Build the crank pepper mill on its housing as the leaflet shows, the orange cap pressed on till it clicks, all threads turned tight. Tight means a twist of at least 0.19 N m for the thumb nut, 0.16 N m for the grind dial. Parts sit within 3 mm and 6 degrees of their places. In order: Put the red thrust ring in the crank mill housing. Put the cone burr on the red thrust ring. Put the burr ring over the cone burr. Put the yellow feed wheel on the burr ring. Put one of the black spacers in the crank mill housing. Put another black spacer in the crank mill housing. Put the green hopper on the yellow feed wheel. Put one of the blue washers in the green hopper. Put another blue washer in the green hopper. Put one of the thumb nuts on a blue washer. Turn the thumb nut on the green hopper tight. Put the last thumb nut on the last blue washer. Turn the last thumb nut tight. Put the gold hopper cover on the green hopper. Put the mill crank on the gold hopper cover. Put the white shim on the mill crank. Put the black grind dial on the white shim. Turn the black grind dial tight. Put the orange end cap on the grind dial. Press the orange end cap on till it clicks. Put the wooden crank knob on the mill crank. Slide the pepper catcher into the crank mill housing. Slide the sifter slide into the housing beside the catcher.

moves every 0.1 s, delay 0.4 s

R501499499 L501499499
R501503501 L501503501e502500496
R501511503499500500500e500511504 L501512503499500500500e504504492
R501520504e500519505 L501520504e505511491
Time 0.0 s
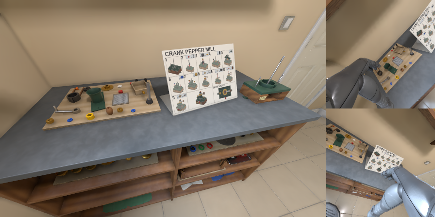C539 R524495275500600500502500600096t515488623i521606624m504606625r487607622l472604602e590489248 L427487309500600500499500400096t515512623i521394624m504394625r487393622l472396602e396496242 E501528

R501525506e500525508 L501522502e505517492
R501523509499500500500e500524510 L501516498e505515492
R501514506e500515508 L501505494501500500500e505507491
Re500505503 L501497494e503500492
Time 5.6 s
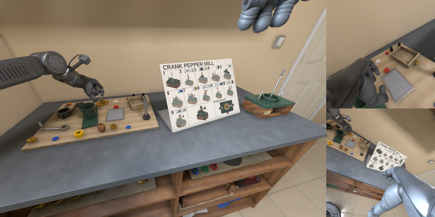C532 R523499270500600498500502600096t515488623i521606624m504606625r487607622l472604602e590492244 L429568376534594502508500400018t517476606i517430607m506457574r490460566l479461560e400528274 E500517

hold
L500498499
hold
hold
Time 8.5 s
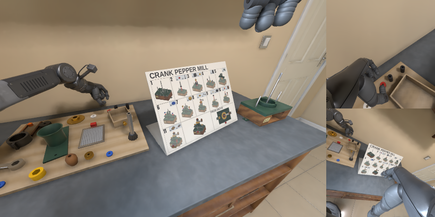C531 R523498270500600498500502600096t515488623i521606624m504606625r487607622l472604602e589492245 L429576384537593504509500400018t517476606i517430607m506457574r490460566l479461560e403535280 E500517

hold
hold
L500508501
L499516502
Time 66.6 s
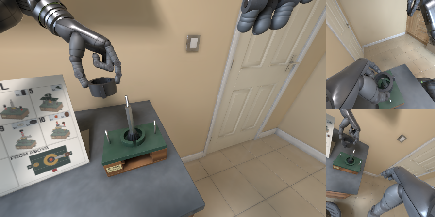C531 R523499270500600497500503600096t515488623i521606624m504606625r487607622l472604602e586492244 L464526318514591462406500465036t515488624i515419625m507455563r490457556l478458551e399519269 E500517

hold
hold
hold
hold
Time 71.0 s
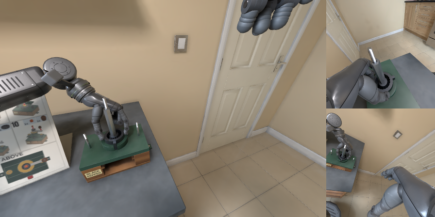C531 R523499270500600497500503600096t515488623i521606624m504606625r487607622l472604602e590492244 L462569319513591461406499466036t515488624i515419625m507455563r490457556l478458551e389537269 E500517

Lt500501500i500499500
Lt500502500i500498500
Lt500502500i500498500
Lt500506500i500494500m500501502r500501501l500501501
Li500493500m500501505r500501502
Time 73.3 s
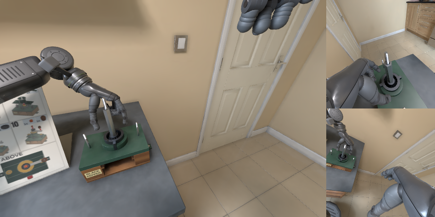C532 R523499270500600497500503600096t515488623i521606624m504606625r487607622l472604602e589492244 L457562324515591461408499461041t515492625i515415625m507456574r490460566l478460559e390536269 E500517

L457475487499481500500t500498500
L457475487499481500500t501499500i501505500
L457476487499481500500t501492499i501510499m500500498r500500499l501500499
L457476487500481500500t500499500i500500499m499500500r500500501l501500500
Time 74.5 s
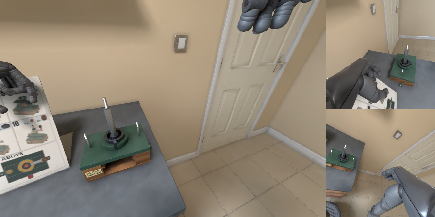C531 R523499271500600497500503600096t515488623i521606624m504606625r487607622l472604602e590492245 L411537312538590481455500411024t515480624i515426625m506456574r490460566l479460559e371537237 E500517

hold
hold
L502498499
Le500502503
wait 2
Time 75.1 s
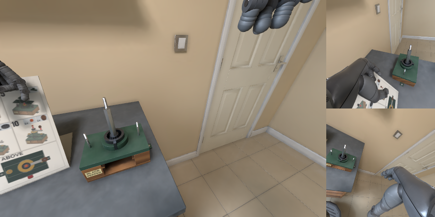C531 R523499271500600497500503600096t515488623i521606624m504606625r487607622l472604602e590492245 L409536312539590482459500409024t515480624i515426625m506456574r490460566l479460559e370537236 E500517

hold
B500501501
B499505509
B498514524
L499499498500500500500 B496524543
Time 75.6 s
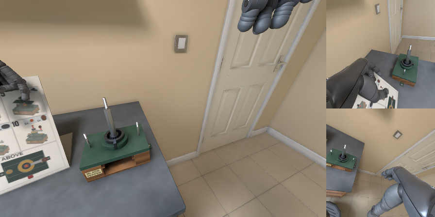C531 R523499271500600497500503600096t515488623i521606624m504606625r487607622l472604602e590492245 L409536312539590482458500409024t515480624i515426625m506456574r490460566l479460559e370538237 E500517

B494533557
B492538567
B492540570
B492539570
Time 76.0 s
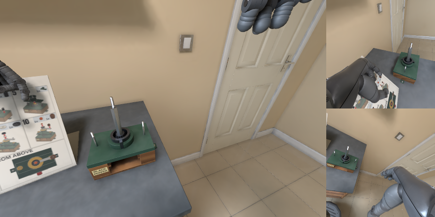C531 R523499271499600497500503600096t515488623i521606624m504606625r487607622l472604602e590492243 L409535311539590482458500409024t515480624i515426625m506456574r490460566l479460559e370537238 E500517

B493535562
B495528549
B497519533
B498509516
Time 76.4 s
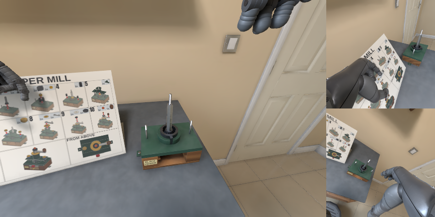C531 R523499270500600497500503600096t515488623i521606624m504606625r487607622l472604602e590492244 L409536311539590482458500409024t515480624i515426625m506456574r490460566l479460559e371538236 E500517

hold
hold
hold
hold
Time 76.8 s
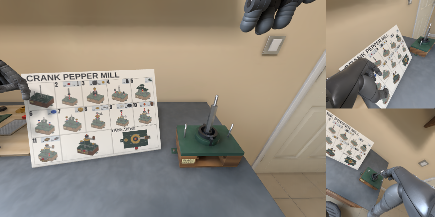C531 R524499271500600497500503600096t515488623i521606624m504606625r487607622l472604602e593492244 L410536312539590482458500409024t515480624i515426625m506456574r490460566l479460559e372537238 E500517

hold
hold
hold
hold
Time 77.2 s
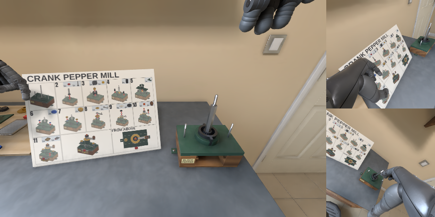C531 R523499271500600497500503600096t515488623i521606624m504606625r487607622l472604602e590492245 L409536312539590482458500409024t515480624i515426625m506456574r490460566l479460559e370537237 E500517

L490503499500496500500
L477508500500491500500
L462514501500485500500
L456516501500482500500
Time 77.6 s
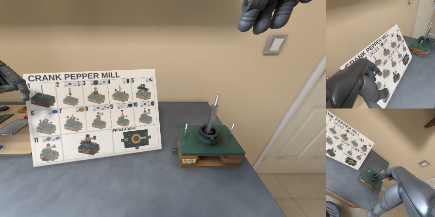C531 R523499271500600497500503600096t515488623i521606624m504606625r487607622l472604602e590492245 L409536312539590482458500409024t515480624i515426625m506456574r490460566l479460559e370538237 E500517

R501499499 L452518501500481500500
L452518501500480500500
L451519502500480500500
L452518501501480500500
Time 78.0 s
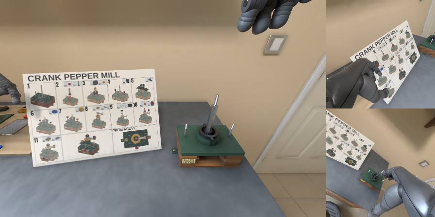C531 R523499271500600497500503600096t515488623i521606624m504606625r487607622l472604602e590492245 L397541312542590489475500403024t515480624i515426625m506456574r490460566l479460559e368542232 E500517

L451519501500480500500
L451519501500480500500
L451518502500480500500
L452518502500480501500
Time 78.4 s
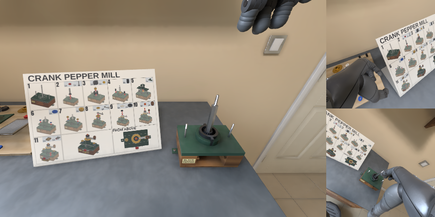C531 R523499271500600497500503600096t515488623i521606624m504606625r487607622l472604602e590492245 L377549314544590501502500400024t515480624i515426625m506456574r490460566l479460559e365549226 E500517

L451518501500480501500
L452518501500480500500
L452518502501480500500
L452519502501480500500
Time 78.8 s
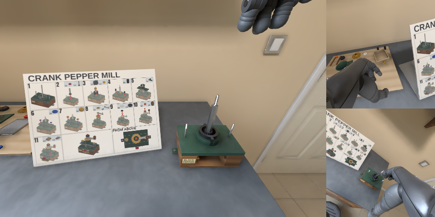C531 R523499271500600497500503600096t515488623i521606624m504606625r487607622l472604602e590492245 L360556315543589511526500403024t515480624i515426625m506456574r490460566l479460559e365552223 E500517

L452519502500480501500
L452518502500480501500
L452518502500480501500
L452518502501480500500
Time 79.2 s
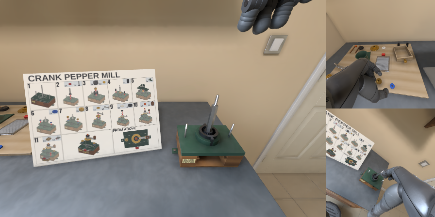C531 R523499271500600497500503600096t515488623i521606624m504606625r487607622l472604602e590492245 L340564317539589523551500414024t515480624i515426625m506456574r490460566l479460559e364555222 E500517

L453518502501480500500e502494517
L457517502500482501500e503495521
L468518502500486501500
L481516502500491501500
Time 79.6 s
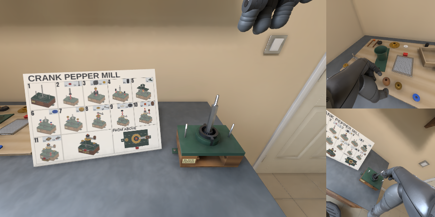C531 R524499271500600497500503600096t515488623i521606624m504606625r487607622l472604602e590492245 L320571318532589532572500431024t515480624i515426625m506456574r490460566l479460559e365554224 E500517

L492511500
hold
hold
hold
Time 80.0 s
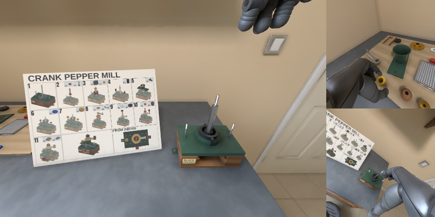C531 R524499271500600497500503600096t515488623i521606624m504606625r487607622l472604602e590492245 L304579319524589539585500448024t515480624i515426625m506456574r490460566l479460559e366551231 E500517

L501498499
L500499499
L497505502501500500500
L493511504
L494513504
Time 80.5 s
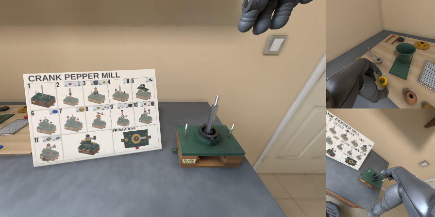C531 R524499271500600497500503600096t515488623i521606624m504606625r487607622l472604602e590492245 L302582320523589539586500450024t515480624i515426625m506456574r490460566l479460559e366552232 E500517

L498510502
L501505499
hold
hold
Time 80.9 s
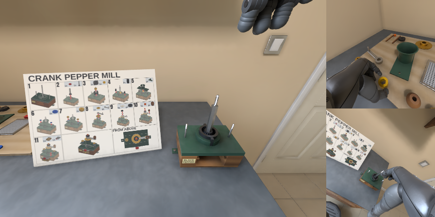C531 R524499271500600497500503600096t515488623i521606624m504606625r487607622l472604602e590492245 L300585321523589539586500450024t515480624i515426625m506456574r490460566l479460559e367552235 E500517

hold
hold
Lt500495500i500505500
hold
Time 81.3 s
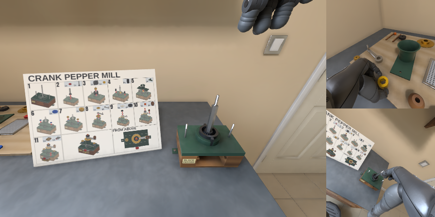C531 R524499271500600497500503600096t515488623i521606624m504606625r487607622l472604602e590492245 L300587321523589540586500450024t515480624i515426625m506456574r490460566l479460559e367553236 E500517

Li500505500
Lt500497500i500505500
Lt500497500i500505500
Lt500497500i500505500
Lt500501500i500501500
Lt500495499i501506498m500500499r500500499
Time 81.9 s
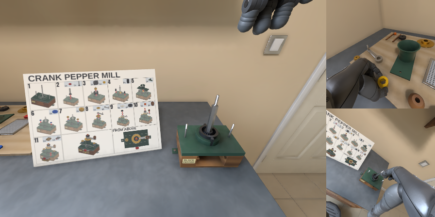C531 R524499271500600497500503600096t515488623i521606624m504606625r487607622l472604602e590492245 L300587321523589540586500450018t515476624i515430625m506456574r490460566l479460559e367553236 E500517

Lt501489498i502511497m500500497r500500497l500500497
Lt501485496i502513496
L502495499m500500497r500500497
L502489499t501485496i501513496m500500497r500500497l501500498
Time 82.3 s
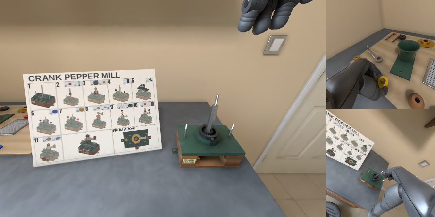C531 R524499271500600497500503600096t515488623i521606624m504606625r487607622l472604602e590492245 L300587321523589540586500450016t515475624i515433626m506456574r490460566l479460559e367552236 E500517

L509480499500503500500m500500497l501499498
L520472499500507500500m500500497r500500497l500499498
L533467499500512500500t501486497m500500497r500500497l500500498
L543465498500517500500
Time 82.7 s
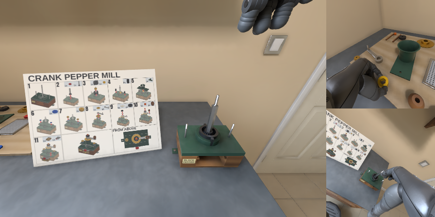C531 R524499271500600497500503600096t515488623i521606624m504606625r487607622l472604602e590492245 L300587321523589540586500450013t515473624i516435625m507456571r490460563l479460557e367552236 E500517

L549466499500520500500m500500497r500499497l500500498
L551466499500521500500
L551466499500520499500m500500497l500499498
L551466499500520499500t501486496m500499498r499499499
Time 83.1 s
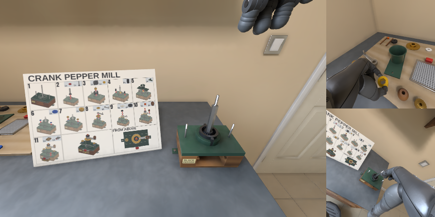C531 R524499271500600497500503600096t515488623i521606624m504606625r487607622l472604602e590492245 L311575321528589536578500438013t515474624i515435625m507456566r491460559l479460554e366551230 E500517

L552465500500521499500
L552465500500521500500
L552465500500521500500r500499499l500499499
L551466499500520499500
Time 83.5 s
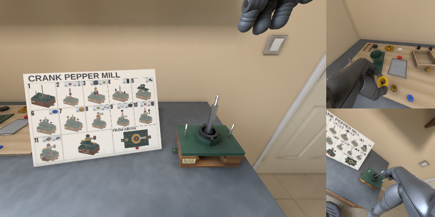C531 R524499271500600497500503600096t515488623i521606624m504606625r487607622l472604602e590492245 L331562320537589527559500419013t515474624i515435625m507456563r490459557l479459552e365550227 E500517

L551465499500520499500
L551466499500521499500e507485513
L552467500500521500500e508484515
L552469500500520500500e508484517
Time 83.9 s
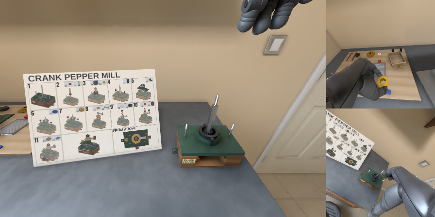C531 R524499271500600497500503600096t515488623i521606624m504606625r487607622l472604602e590492245 L349550320542589517537500407014t515473624i515435625m507455563r490458556l478458551e366547228 E500517

L553472500500520500500
L553477499500521499500
L553483499500521499500
L552488500500521500500
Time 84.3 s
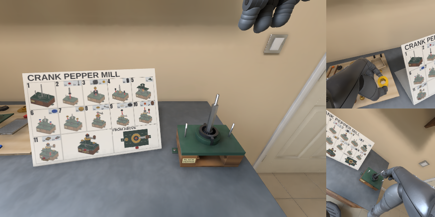C532 R523498271500600497500503600096t515488623i521606624m504606625r487607622l472604602e590492245 L369537320545589505510500400014t515473624i515435625m507455563r490458556l478458551e368540232 E500517

L553492500500521500500
L553496500500520500500
L554497499500520499500
L554499499500521499500
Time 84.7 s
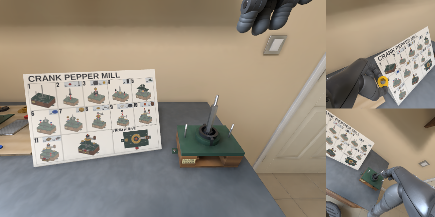C531 R523499271500600497500503600096t515488623i521606624m504606625r487607622l472604602e590492245 L389530319545589492482500402014t515473624i515435625m507455563r490458556l478458551e372535238 E500517

L554498499500521499500
L554498499500521500500e515495523
L554498499500520500500
L553499499500520500500
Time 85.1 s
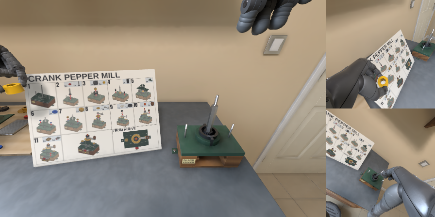C531 R523499271500600497500503600096t515488623i521606624m504606625r487607622l472604602e590492245 L412529319540589478451500413014t515473624i515435625m507455563r490458556l478458551e376530246 E500517

L553499499500520500500
L554499498500520500500
L554499498500520499500
L553498498500520499500
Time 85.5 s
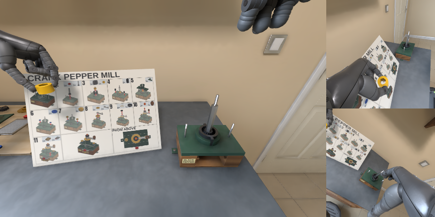C531 R523499271500600497500503600096t515488623i521606624m504606625r487607622l472604602e590492245 L431528318533589468431500427014t515473624i515435625m507455563r490458556l478458551e381528253 E500517

L547498499500518500500
L539499499500515500500
L525499499500509500500
L511499498
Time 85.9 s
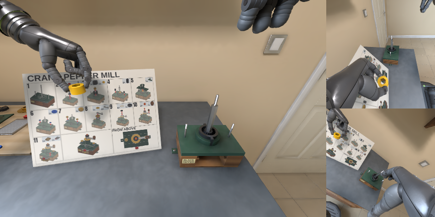C531 R523499270500600497500503600096t515488623i521606624m504606625r487607622l472604602e589492245 L453528318522589459412500452014t515473624i515435625m507455563r490458556l478458551e394523266 E500517

L502499498501501499500
hold
L500499499
hold
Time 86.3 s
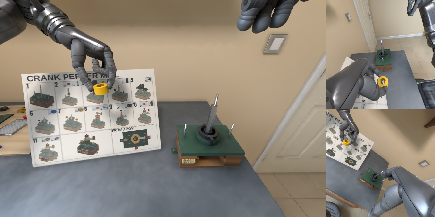C532 R523499270500600497500503600096t515488623i521606624m504606625r487607622l472604602e589492244 L464528317515589456406499466014t515473624i515435625m507455563r490458556l478458551e402522272 E500517

hold
B500497496
B502490484
B504480466
B505470448
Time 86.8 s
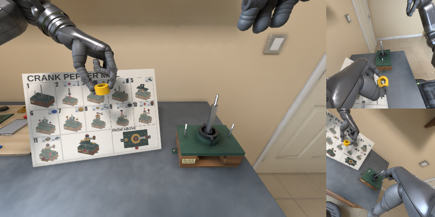C532 R523499270500600497500503600096t515488623i521606624m504606625r487607622l472604602e589492244 L464528317516589457406501466014t515473624i515435625m507455563r490458556l478458551e402522272 E500517

B505462436
L504498499500500501500 B505457430
B506458431
L498498497 B505462437
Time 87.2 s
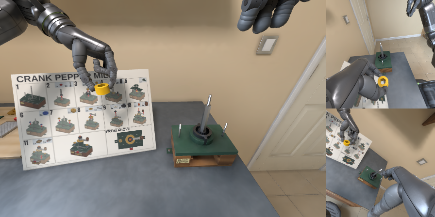C531 R524498271501600497500503600096t515488623i521606624m504606625r487607622l472604602e595492243 L465528318517589457406501466014t515473624i515435625m507455563r490458556l478458551e407522275 E500517

B504469447
B503478462
B502489480
hold
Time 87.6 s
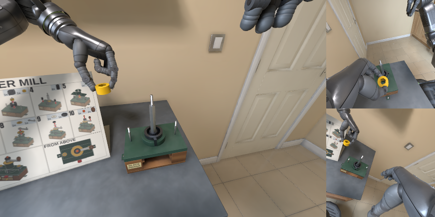C532 R523499270499600497500503600096t515488623i521606624m504606625r487607622l472604602e591492242 L464528317516589457406500466014t515473624i515435625m507455563r490458556l478458551e404522273 E500517

hold
hold
hold
hold
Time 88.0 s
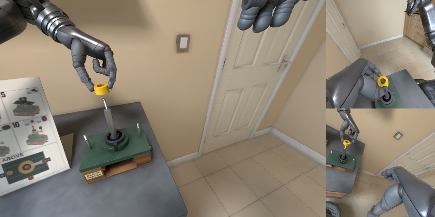C532 R523499270499600497500503600096t515488623i521606624m504606625r487607622l472604602e588492244 L464528317515589457406500466014t515473624i515435625m507455563r490458556l478458551e400522271 E500517

hold
hold
hold
L500506499500502500500
